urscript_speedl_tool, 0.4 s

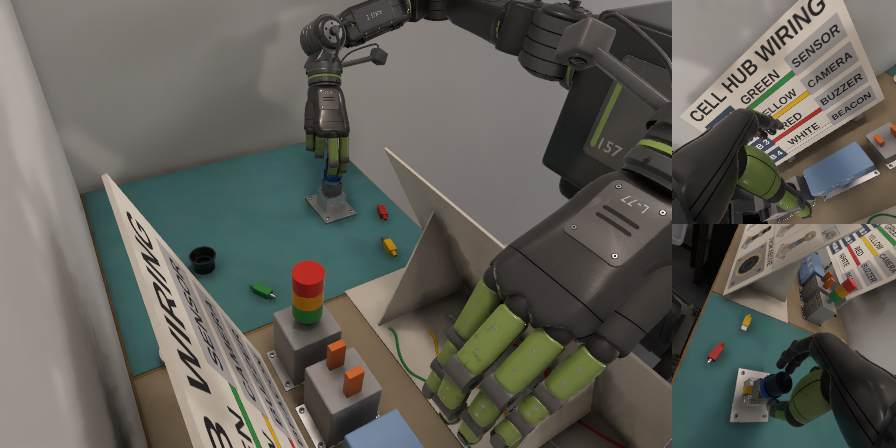R 24 482 758, 0 100 -1, 14 -1 -99, 41, tips 15 19 124, 24 74 125, 6 75 125, -10 40 63, -22 40 57. L 133 266 191, 0 100 0, 87 0 50, 96, tips 15 12 123, 21 -106 124, 4 -106 125, -13 -107 122, -28 -104 102. Base. Camera 588, 4 64 77, 100 -6 0

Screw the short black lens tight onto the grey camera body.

speedl(in_tool([0.000, -0.001, -0.001, 0.00, -0.01, -1.44]), a=5) # right
rq_move(147) # right
set_thumb([0.000, 0.000, 0.000]) # right
set_index([0.000, 0.000, 0.000]) # right
set_middle([0.000, 0.000, 0.000]) # right
set_ring([0.000, 0.000, 0.000]) # right
set_little([-0.001, 0.000, 0.003]) # right
speedl(in_tool([0.000, 0.000, 0.000, 0.00, 0.00, 0.00]), a=5) # left
rq_move(0) # left
set_thumb([0.000, 0.000, 0.000]) # left
set_index([0.000, 0.000, 0.000]) # left
set_middle([0.000, 0.000, 0.000]) # left
set_ring([0.000, 0.000, 0.000]) # left
set_little([0.000, 0.000, 0.000]) # left
set_base([0.000, 0.000, 0.000])
